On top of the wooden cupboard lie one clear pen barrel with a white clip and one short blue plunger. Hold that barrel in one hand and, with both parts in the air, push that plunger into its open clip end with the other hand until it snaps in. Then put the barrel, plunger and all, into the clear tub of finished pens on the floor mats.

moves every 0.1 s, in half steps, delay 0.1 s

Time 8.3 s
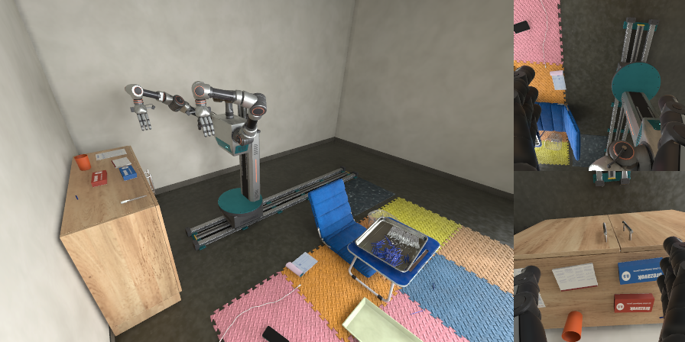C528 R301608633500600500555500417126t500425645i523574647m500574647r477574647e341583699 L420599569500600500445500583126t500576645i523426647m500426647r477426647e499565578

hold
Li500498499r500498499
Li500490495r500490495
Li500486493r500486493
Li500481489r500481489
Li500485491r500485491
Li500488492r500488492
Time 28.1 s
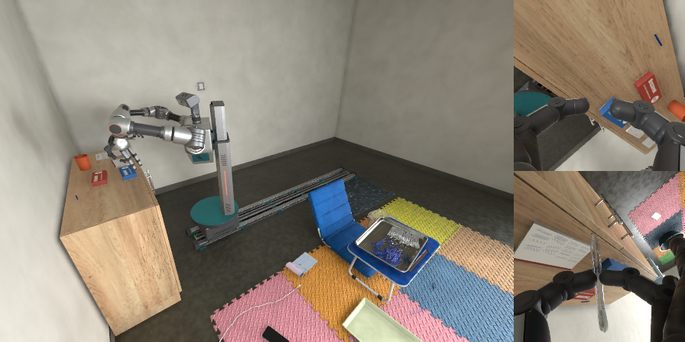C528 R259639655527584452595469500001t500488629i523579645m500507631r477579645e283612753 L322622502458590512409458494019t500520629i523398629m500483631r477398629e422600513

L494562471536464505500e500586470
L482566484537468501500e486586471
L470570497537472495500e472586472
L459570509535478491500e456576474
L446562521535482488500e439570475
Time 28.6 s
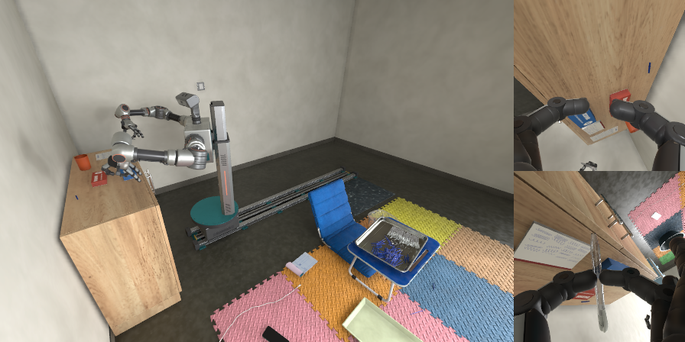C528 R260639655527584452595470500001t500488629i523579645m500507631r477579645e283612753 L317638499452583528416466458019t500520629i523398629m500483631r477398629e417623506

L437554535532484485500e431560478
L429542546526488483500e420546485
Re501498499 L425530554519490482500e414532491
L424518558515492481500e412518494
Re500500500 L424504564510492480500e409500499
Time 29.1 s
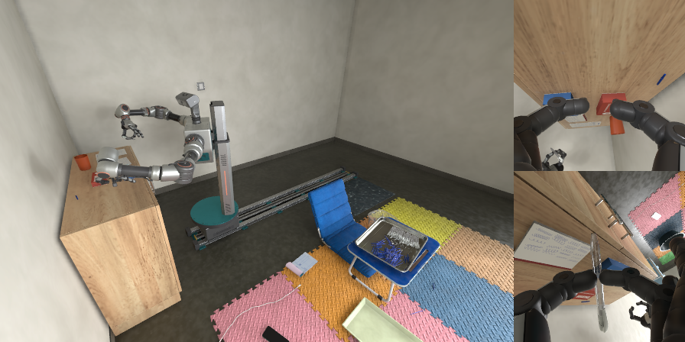C528 R259639655527584453595469500001t500488629i523579645m500507631r477579645e283612753 L299650510460581542419491442019t500520629i523398629m500483631r477398629e395634502

Re500502500 L427498564505492480500e412484505
L435486560498490482500e418472510
L442476556495490482500e424464513
Rt500512493i500499501m500480484r500500499 L449470551491488484500e432454517
L456468546486488485500e443446519
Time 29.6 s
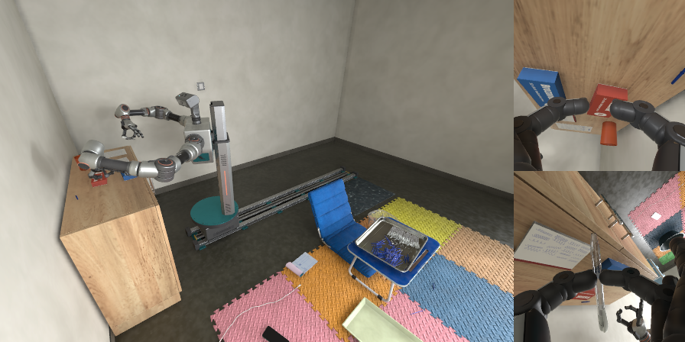C528 R259639655527584453595469500001t500488629i523579645m500507631r477579645e283612753 L281647527472587540424506435019t500520629i523398629m500483631r477398629e373626505

L463462539484486488500e447440523
Rr500499500 L468460533482484490500e457440524
L474460523482484490500e465444525
L481464515482482490500e469442526
L489484503481476485500e475448526
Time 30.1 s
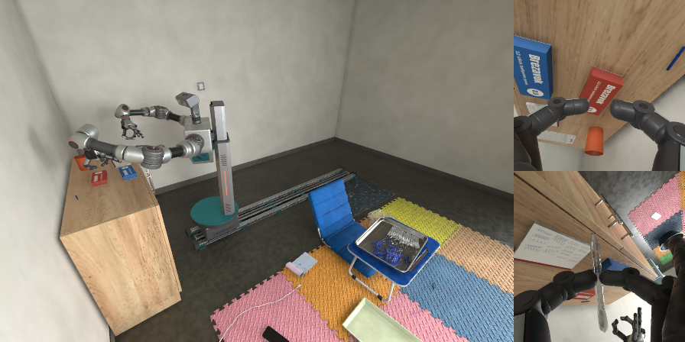C528 R260639655527584452595469500001t500489629i523578645m500508631r477578645e283612753 L272637535478595523435503424019t500520629i523398629m500483631r477398629e361610511

L496510486482472478500e477462523
L504528474484470475500e478474518
L508532473487472478500e485482514
L510526477489478482500e488488511
L508518483491482486500e486492509
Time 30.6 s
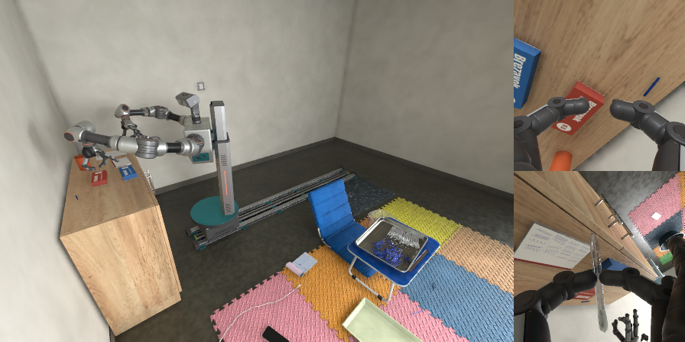C528 R259639655527584453595469500001t500489629i523578645m500508631r477578645e283612753 L273642530494600505457502410019t500520629i523398629m500483631r477398629e356603516

L505512488492488491500e491492508
L504506493497494495500
hold
hold
hold
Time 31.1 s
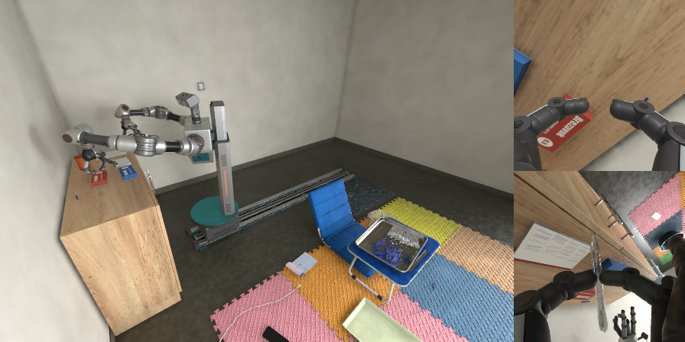C528 R260639655527584452595469500001t500489629i523578645m500508631r477578645e283612753 L274644528500600500464500407019t500520629i523398629m500483631r477398629e355602517

L492512488
L484528473499500499500
L475542456
L470552444
L467558438
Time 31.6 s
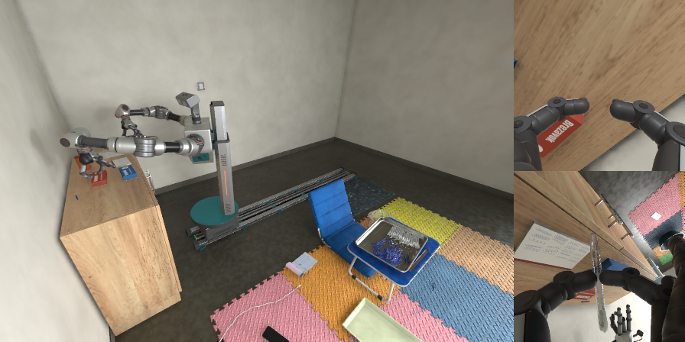C528 R260639655527584452595470500001t500489629i523578645m500508631r477578645e283612753 L270650521501600500464500407019t500520629i523398629m500483631r477398629e351606517

L467558438
L469558445
L470556452
L478548464
L486534480
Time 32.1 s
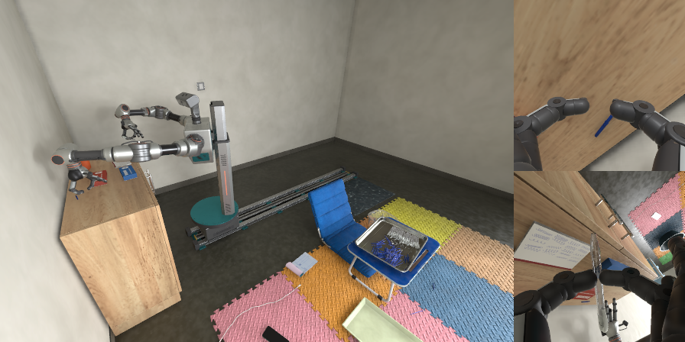C528 R259639655527584453595470500001t500489629i523578645m500507631r477578645e283612753 L262666506501600500464501407019t500520629i523398629m500483631r477398629e342614520

L492518491
hold
L500500500499500501500
L500498500
L496500502
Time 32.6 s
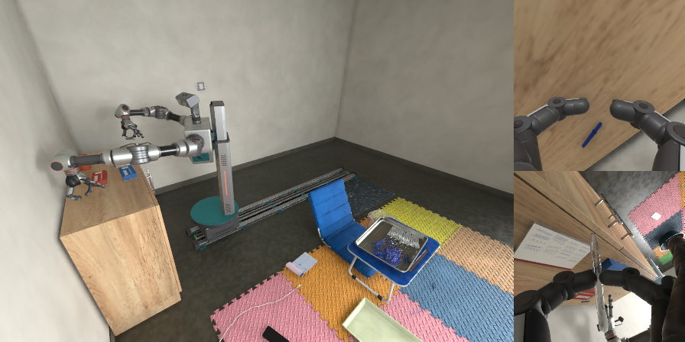C528 R260639655527584452595469500001t500489629i523578645m500507631r477578645e283612753 L260669504500600500464500407019t500520629i523398629m500483631r477398629e342615520

L479504508
L458508516500498500500
L440510522
L436512523500498500500
L456518517
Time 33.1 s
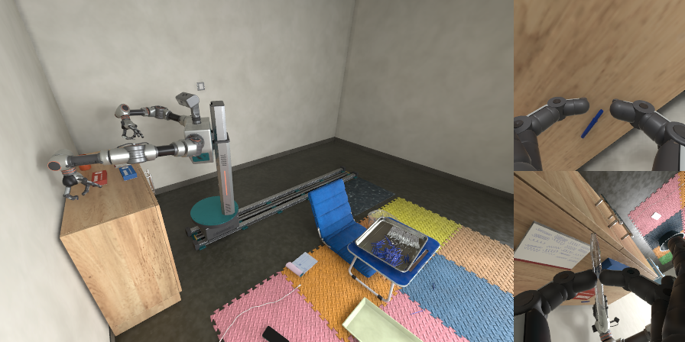C528 R260639655527584453595470500001t500489629i523578645m500507631r477578645e283612753 L250671508500600500465500406019t500520629i523398629m500483631r477398629e328618530

L476522508
L492522500
L497520500
L500510500
hold
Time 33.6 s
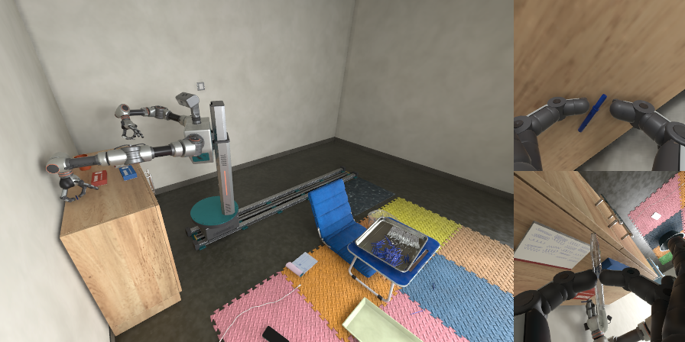C528 R260639655527584452595470500001t500489629i523578645m500507631r477578645e283612753 L246676509500600500466500406019t500520629i523398629m500483631r477398629e325622533

hold
hold
L500504500
L500508500
L500510500
L500500500
